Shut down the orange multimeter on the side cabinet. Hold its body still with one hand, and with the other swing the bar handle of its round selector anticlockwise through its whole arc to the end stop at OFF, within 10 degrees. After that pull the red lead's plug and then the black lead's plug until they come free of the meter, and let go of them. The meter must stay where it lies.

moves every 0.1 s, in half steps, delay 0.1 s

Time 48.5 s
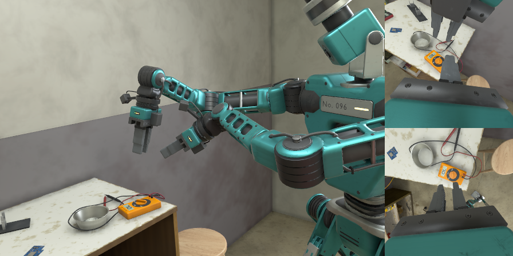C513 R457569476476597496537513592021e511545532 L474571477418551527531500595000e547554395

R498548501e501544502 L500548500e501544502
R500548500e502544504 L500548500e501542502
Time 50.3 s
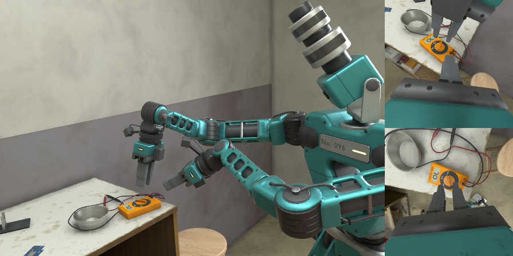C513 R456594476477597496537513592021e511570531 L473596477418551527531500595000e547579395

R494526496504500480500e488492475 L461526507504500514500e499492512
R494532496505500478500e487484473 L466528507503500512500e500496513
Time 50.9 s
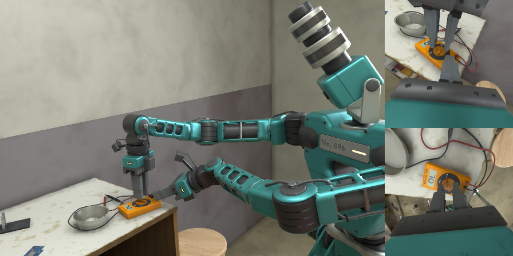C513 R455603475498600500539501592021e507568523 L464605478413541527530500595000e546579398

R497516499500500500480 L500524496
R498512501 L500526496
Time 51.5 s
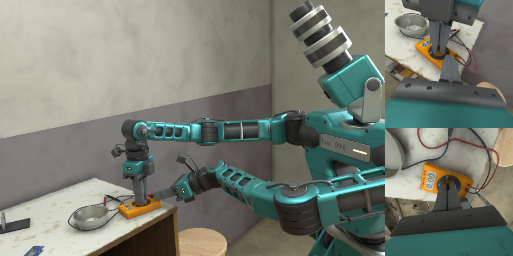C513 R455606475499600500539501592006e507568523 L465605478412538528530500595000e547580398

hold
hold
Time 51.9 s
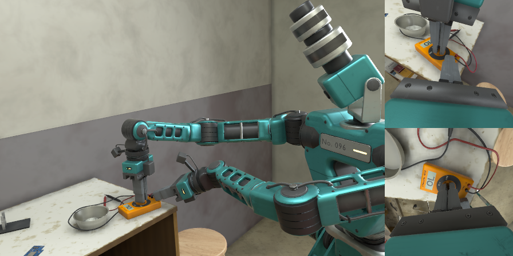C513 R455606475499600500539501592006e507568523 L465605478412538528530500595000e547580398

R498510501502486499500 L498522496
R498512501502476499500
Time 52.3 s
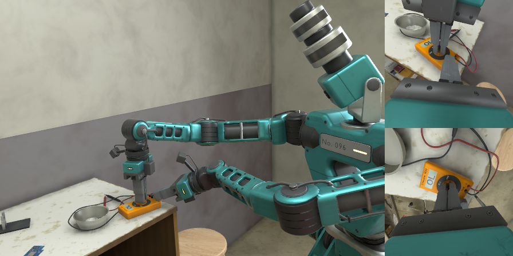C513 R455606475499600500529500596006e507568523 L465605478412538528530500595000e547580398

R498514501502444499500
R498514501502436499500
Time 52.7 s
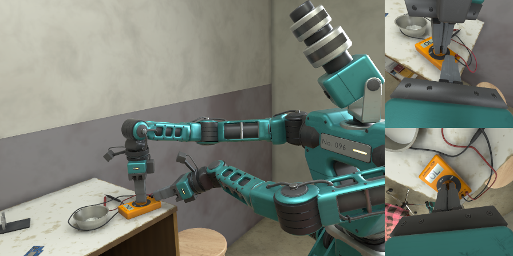C513 R455606475499600500489500599006e507568524 L465605478412538528530500595000e547580398

R497514499502428499500
R497514499501426497500
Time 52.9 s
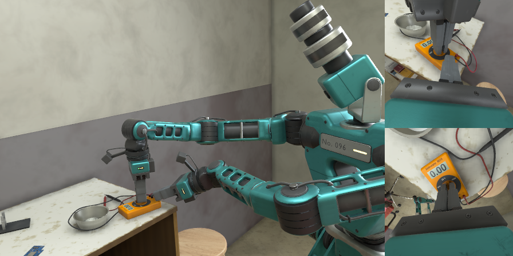C513 R455606475499600500470500595006e507567524 L465605478412538528530500595000e547580398

R497514499501426497500
R497514499501426497500
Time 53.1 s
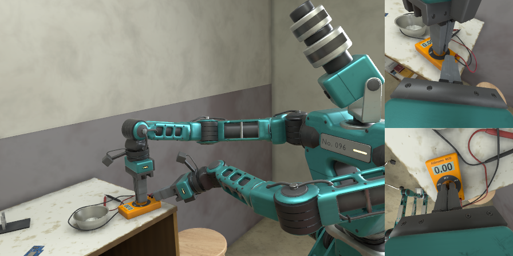C513 R454606475499600500439499580006e507567524 L465605478412538528530500595000e547580398

R499514498501426497500
R499514498502430499500
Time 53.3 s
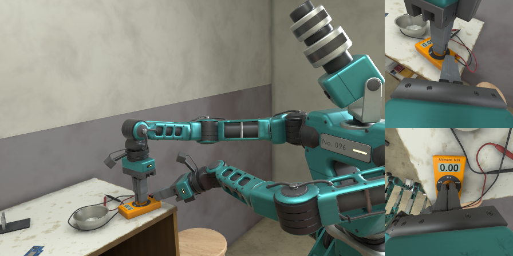C513 R454606475499600500420499560006e508567524 L465605478412538528530500595000e547580398

R499514498502434499500
R499514498501440497500
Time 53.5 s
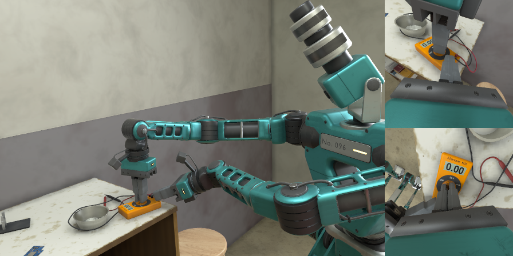C513 R454606475499600499409499542006e508567524 L465605478412538528530500595000e547580398

R499514498501448497500
R499514498501456497500
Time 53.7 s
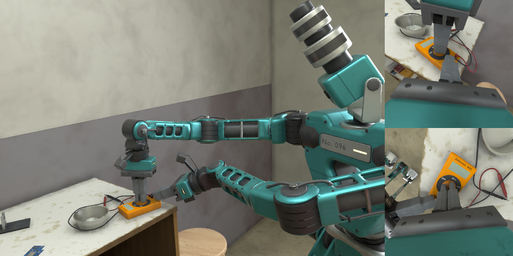C513 R454606475499600499401499515006e508566524 L465605478412538528530500595000e547580398

R499514498502464499500
R499514498504476498500
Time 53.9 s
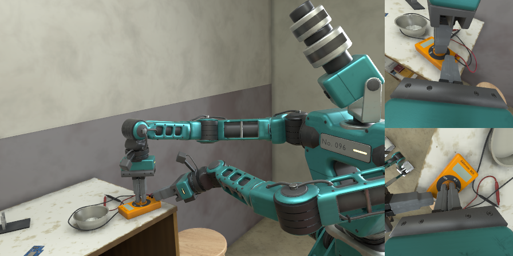C513 R454606475499600499400499502006e508566524 L465605478412538528530500595000e547580398

R501514497504486498500
R501514497504492498500
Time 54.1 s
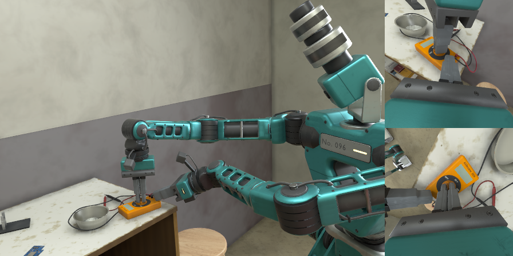C513 R454606475499600499401499488006e508566524 L465605478412538528530500595000e547580398

hold
R500514500
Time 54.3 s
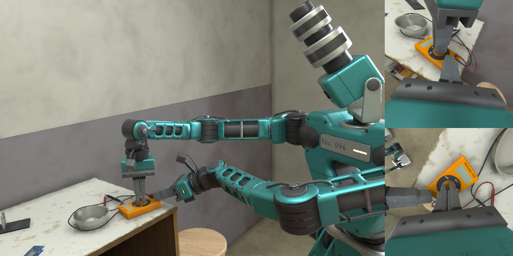C513 R454606475499600499401499486006e508566524 L465605478412538528530500595000e547580398

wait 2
R500508500
R500504500502498499510
R500502500
hold
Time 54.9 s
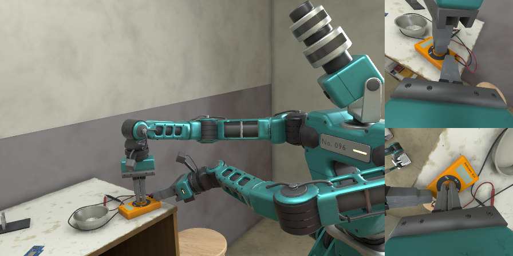C513 R454606475499600499401499486006e508566524 L464605478412538528530500595000e547580398

R500502500502498499500
hold
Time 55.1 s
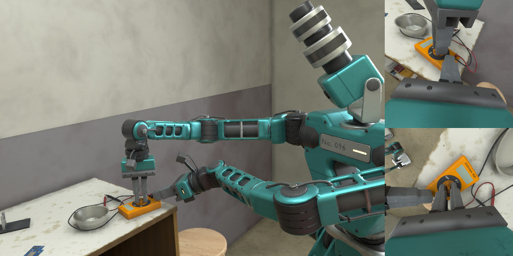C513 R454606475499600499401499486013e508566524 L464605478412538528530500595000e547580398

R497496499
R498490501500502500500
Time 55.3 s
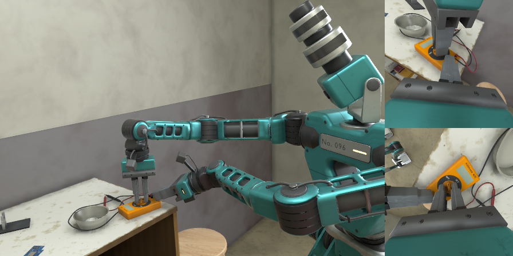C513 R455606475499600500401499485016e508566524 L464605478412538528530500595000e547580398

R499484503500512500500
R498482505500528500500
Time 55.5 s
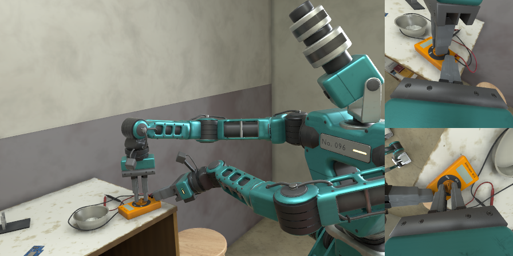C513 R455605475499600500401499486016e507566524 L464605478412538528530500595000e547580398

R498488510498548501500
R498496514496566502500
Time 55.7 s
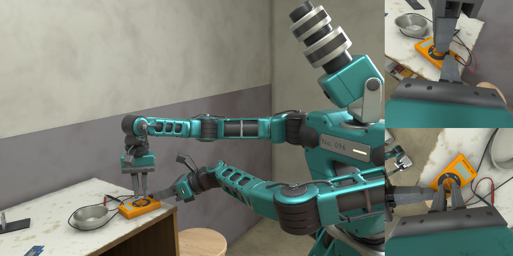C513 R455602475499600500400499496016e507565524 L464605478412538528530500595000e547580398

R499500516496574502500
R498502514498576501500
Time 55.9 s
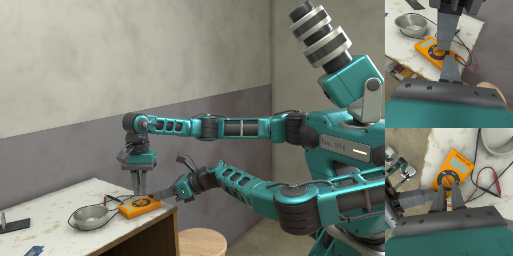C513 R455602477498600499402498520016e508565526 L464605478412538528530500595000e547580398

R498504514498578501500
R501502515497576504500
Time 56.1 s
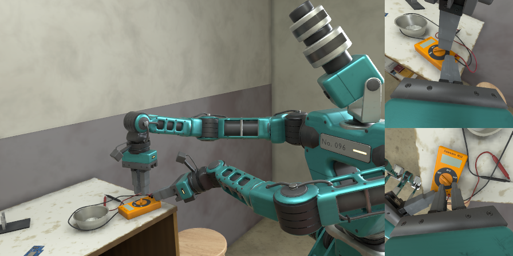C513 R455601478497600499412498548016e509565527 L464605478412538528530500595000e547580398

R501502515497576504500
R499502516496578502500
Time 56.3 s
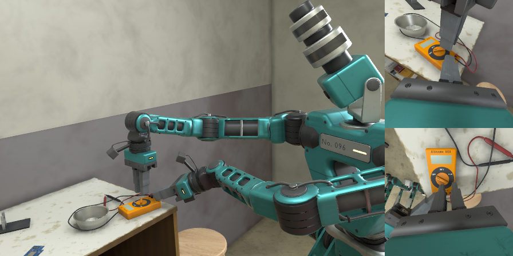C513 R455601480496600499430498571016e509566529 L464605478412538528530500595000e547580398

R499502516498578501500
R499502516498578501500
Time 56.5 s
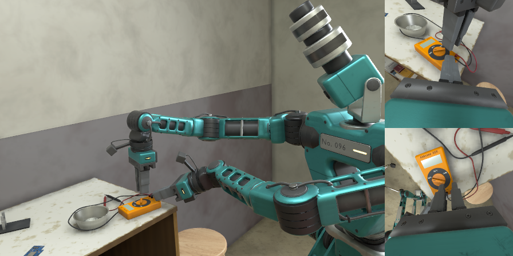C513 R455601482494600499454498589016e510566531 L464605478412538528530500595000e547580398

R498502514497576504500
R500502513499568503500
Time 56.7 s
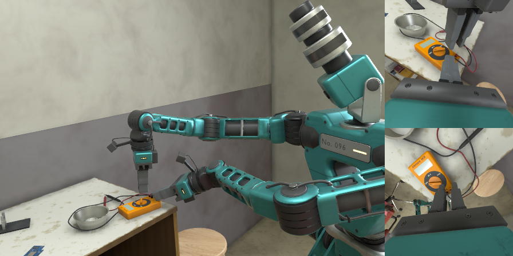C513 R455601484494600500483499599016e510566531 L464605478412538528530500595000e547580398

R501502511498550501500
R499502507498532501500
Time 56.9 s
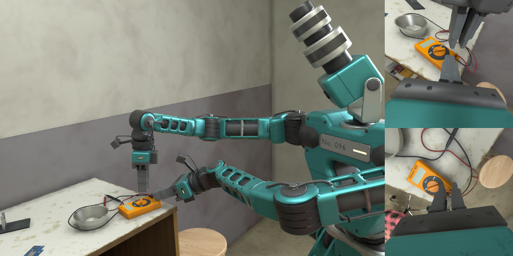C513 R455601485493600501510499600016e511567532 L464605478412538528530500595000e547580398

R497502504500516500500
R498504501
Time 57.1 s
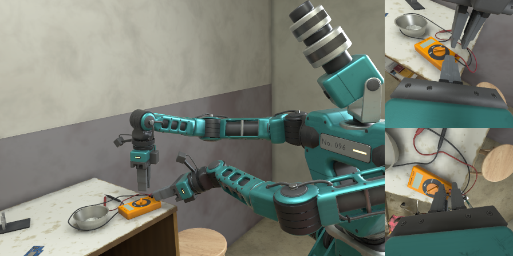C513 R455601486492600501523500597016e511567533 L464605478412538528530500595000e547580398

hold
hold
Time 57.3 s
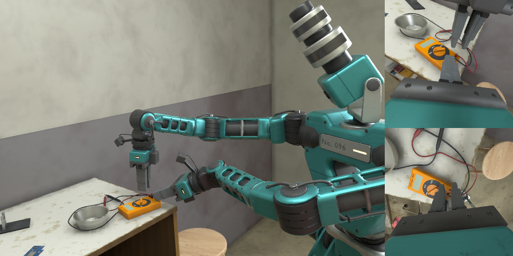C513 R455601486493600502525500597016e511567533 L464605478412538528530500595000e547580398

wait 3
R496504500
hold
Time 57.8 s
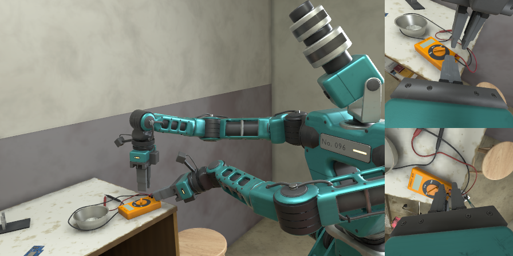C513 R455601486493600502524500597016e511567533 L464605478412538528530500595000e547580398

R498504501
hold
hold
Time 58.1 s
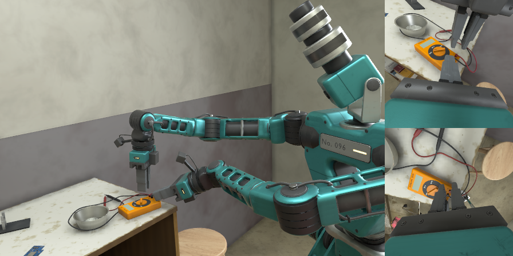C513 R455602486493600502524500597016e511567533 L464605478412538528530500595000e547580398

R498508501499500498500
R498516501498500496500
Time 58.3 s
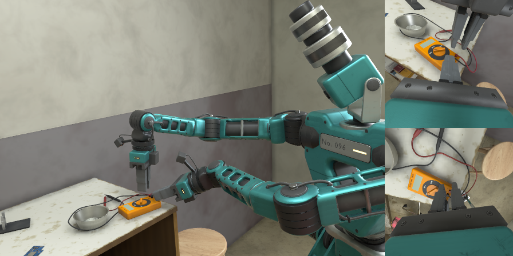C513 R455602486493600502524500597016e511567533 L464605478412538528530500595000e547580398

R499522503499500494500
R500524500498500492500
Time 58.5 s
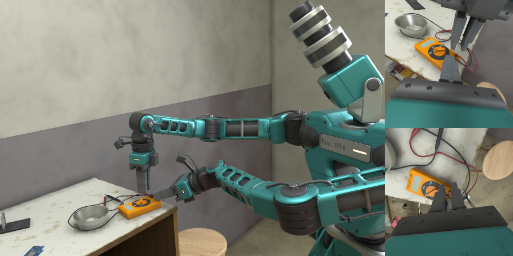C513 R455604486494600501524500597016e511568533 L464605478412538528530500595000e547580398

R502520499
R504516498498500496500
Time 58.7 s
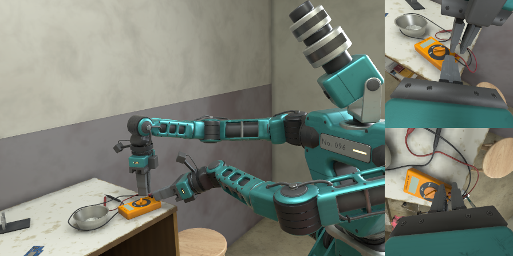C513 R455606486497600501524500597016e511568532 L464605478412538528530500595000e547580398

R506512499498500496500
R507508497498500496500
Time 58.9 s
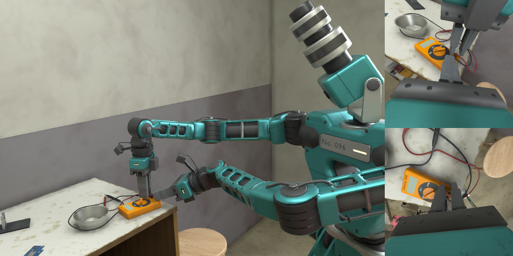C513 R456607486498600501524500597016e511569533 L464605478412538528530500595000e547580398

R504504498
R502504499
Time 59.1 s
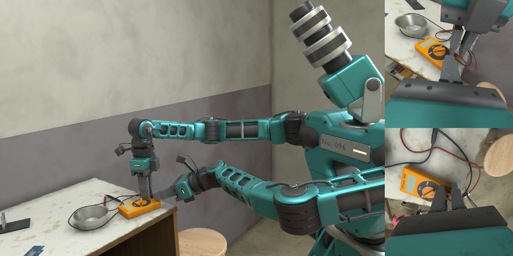C513 R457608486499600500524500597016e511569533 L464605478412538528530500595000e547580398

R500504500502500499484
hold
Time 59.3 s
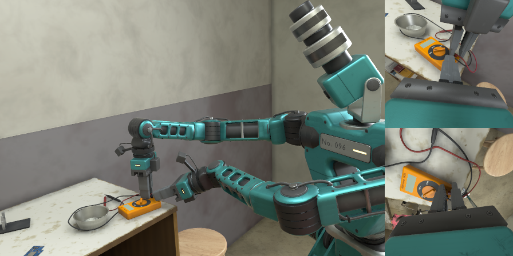C513 R457608486499600500524500597016e511569533 L464605478412538528530500595000e547580398

hold
hold
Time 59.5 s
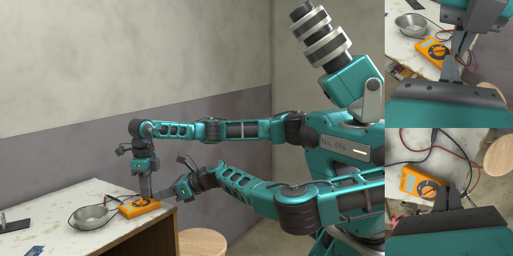C513 R457608485499600500524500597007e511569533 L465605478412538528530500595000e547580398

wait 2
R499504503
R499502503499500498500
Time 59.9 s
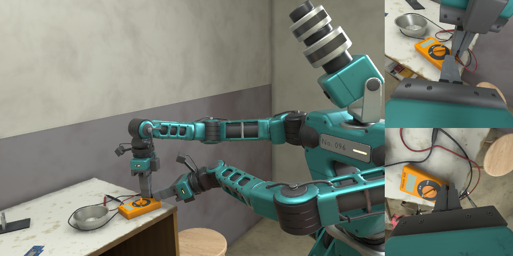C513 R457608485499600500524500597006e511569533 L464605478412538528530500595000e547580398

R499500503498500496500
R499496503499500494500
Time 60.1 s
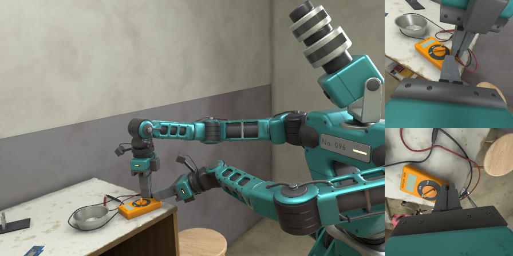C513 R457608485500600500524500597006e511569533 L464605478412538528530500595000e547580398

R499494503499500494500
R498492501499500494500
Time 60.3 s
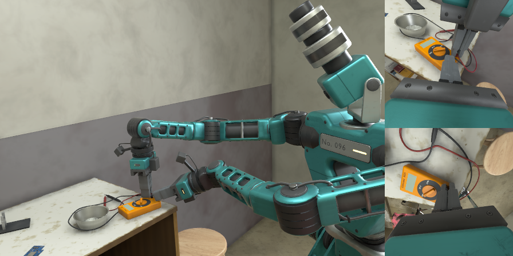C513 R457607486502600499524500597006e511569532 L464605478412538528530500595000e547580398

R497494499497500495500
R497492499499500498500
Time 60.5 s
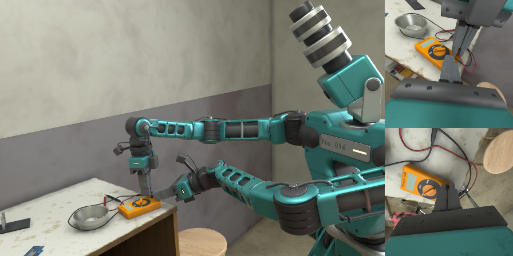C513 R457606486504600499524500597006e511569531 L464605478412538528530500595000e547580398

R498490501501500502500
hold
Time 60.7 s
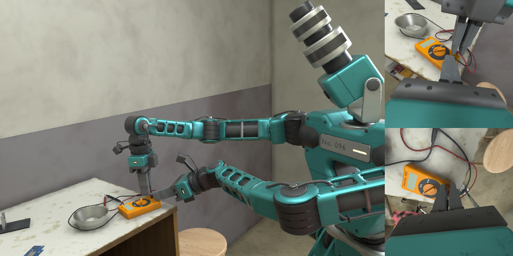C513 R457605486504600499524500597010e510568531 L464605478412538528530500595000e547580398

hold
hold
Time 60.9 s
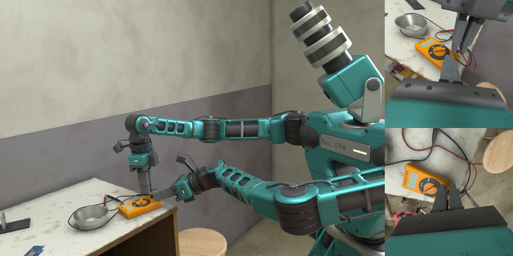C513 R457604486504600499524500597010e510568531 L464605478412538528530500595000e547580398

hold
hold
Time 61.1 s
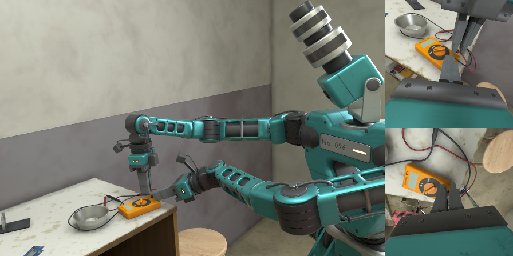C513 R457604486504600499524500597010e510568531 L464605478412538528530500595000e547580398

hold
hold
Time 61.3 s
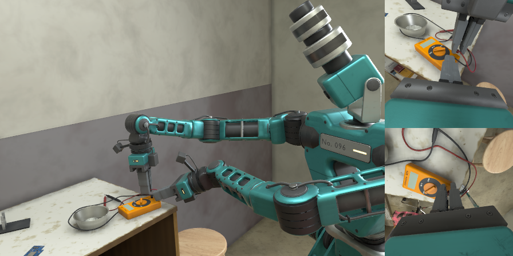C513 R457604486504600499524500597010e510568531 L464605478412538528530500595000e547580398

hold
hold
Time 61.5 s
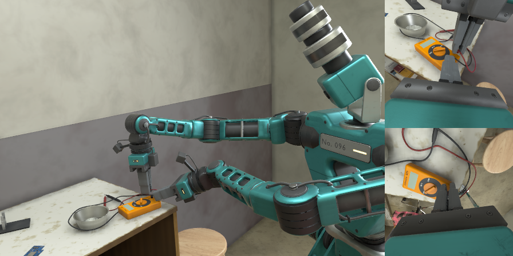C513 R457604486504600499524500597006e510568531 L464605478412538528530500595000e547580398

hold
R496498500501498502500
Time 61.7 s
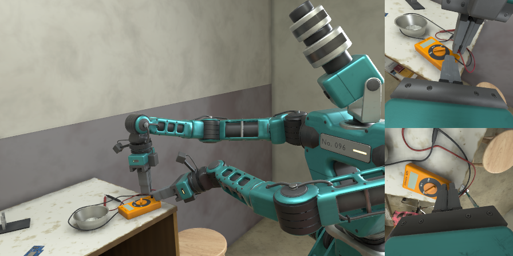C513 R457604486504600499524500597006e510568531 L464605478412538528530500595000e547580398

R488494499500496504500
R475494498501490511500
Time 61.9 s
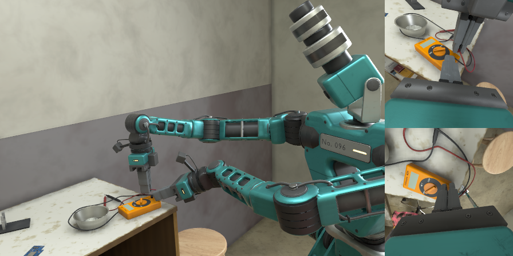C513 R457604486502600499523500597006e510568531 L464605478412538528530500595000e547580398

R460496499501484517500
R450498497502480523500
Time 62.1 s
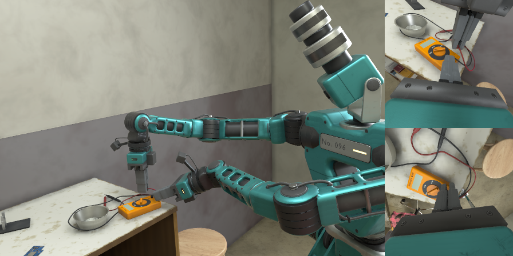C513 R453603486497600500519501598006e510567531 L464605478412538528530500595000e547580398

R445500495502478528500
R440502495502478528500
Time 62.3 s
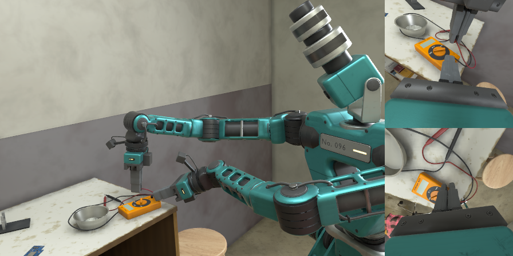C513 R448602485488599500510501599006e510567530 L464605478412538528530500595000e547580398

R438502496502478528500
R443504496502480528500
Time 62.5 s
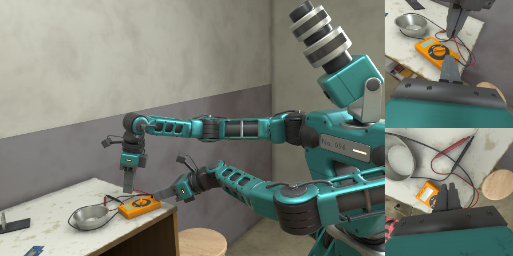C513 R441602485477597499502501600006e510567529 L464605478412538528530500595000e547580398

R447508496500482524500
R456518496501486515500
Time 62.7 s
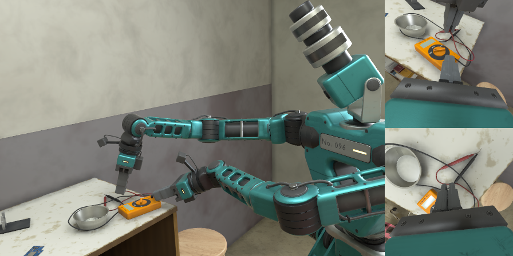C513 R435602484468595498494500600006e509567529 L464605478412538528530500595000e547580398

R467530496500492509500
R474536497
